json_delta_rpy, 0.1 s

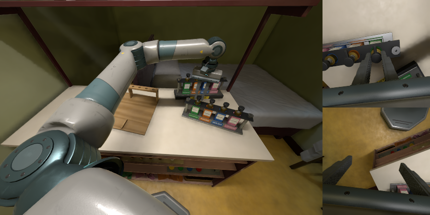R 439 -284 258, 0 0 -100, 0 100 0, 128. L 651 136 160, 0 0 -100, -16 99 0, 26. Base. Head 34 44. Camera 125 45 553, 59 40 -70, 56 -83 0

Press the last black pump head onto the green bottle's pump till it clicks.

{"left": {"grip": 0.00}}
